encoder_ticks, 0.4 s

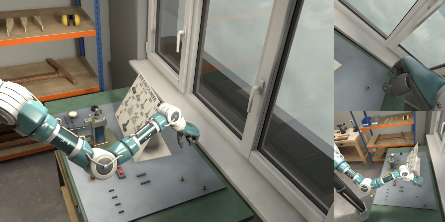R joints 22 37 16 74 17 -71 17, 552 -566 1005, 0 0 -100, 77 -64 0, 14, tips 15 26 125, 15 67 125, 7 44 74, -10 40 66, -22 39 59. Torso joints 867. Base. Camera -525 -883 1920, 77 30 -56, 40 -92 6
2294,2474,2227,2894,2239,1239,2246,14,15,26,125,15,67,125,7,44,74,-10,40,66,-22,39,59,867,0,0,2048

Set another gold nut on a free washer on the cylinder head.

2292,2474,2224,2893,2239,1241,2249,14,15,26,125,15,67,125,7,44,74,-10,40,66,-21,39,59,823,0,0,2048
